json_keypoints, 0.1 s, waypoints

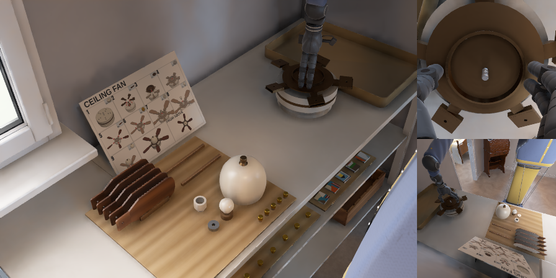R 802 -693 941, -1 1 -100, -45 90 1, 130, tips 0 -79 177, 15 73 178, -15 74 179. Base. Camera -21 677 1996, 53 -53 -66, -72 -69 -3
{"arm": {"points": [803.1, -693.9, 1061.0, 835.3, -759.8, 939.9, 768.3, -625.3, 942.1], "thumb": [0.0, -79.4, 176.9], "index": [15.2, 73.3, 178.3], "middle": [-15.2, 73.5, 178.7]}, "base": [0.0, 0.0, 0.000]}

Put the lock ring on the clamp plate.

{"arm": {"points": [801.4, -694.9, 1060.8, 835.9, -761.5, 939.6, 767.4, -623.8, 942.0], "thumb": [0.0, -78.6, 176.9], "index": [15.2, 76.0, 178.2], "middle": [-15.2, 76.2, 178.6]}, "base": [0.0, -0.1, -0.001]}
